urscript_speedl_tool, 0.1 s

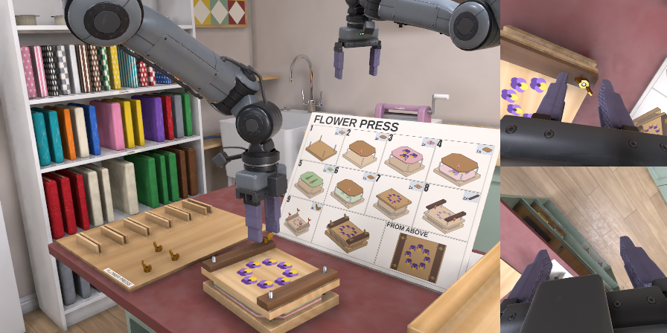R 291 87 1292, -1 99 16, 97 -3 24, 94. L 12 341 805, 1 100 0, 64 0 76, 42. Base. Camera 1286, -1 26 97, 100 4 0

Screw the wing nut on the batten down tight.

speedl(in_tool([0.000, 0.000, 0.000, 0.00, 0.00, 0.00]), a=5) # right
rq_move(0) # right
speedl(in_tool([0.000, 0.000, 0.000, -0.02, 0.00, -2.11]), a=5) # left
rq_move(140) # left
set_base([0.000, 0.000, 0.00])
